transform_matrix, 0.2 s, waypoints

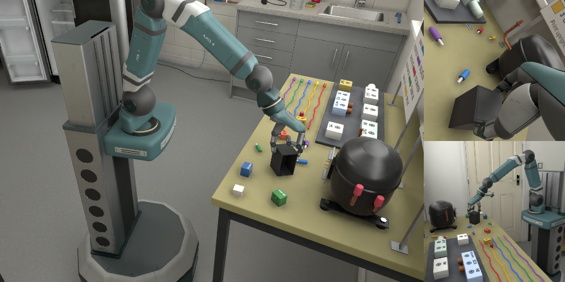R 564 -122 79, -1 -16 -99, 100 -4 0, 37, tips 15 11 125, 15 82 126, 6 44 71. Base. Camera 443 -941 643, -11 82 -57, 98 17 5
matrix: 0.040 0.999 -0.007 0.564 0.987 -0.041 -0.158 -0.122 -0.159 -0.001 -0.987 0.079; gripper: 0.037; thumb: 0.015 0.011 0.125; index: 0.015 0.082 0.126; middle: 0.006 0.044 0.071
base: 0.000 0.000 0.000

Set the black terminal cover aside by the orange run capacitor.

matrix: 0.023 1.000 -0.005 0.565 0.987 -0.023 -0.159 -0.112 -0.159 -0.001 -0.987 0.097; gripper: 0.022; thumb: 0.015 0.021 0.123; index: 0.016 0.071 0.125; middle: 0.006 0.044 0.069
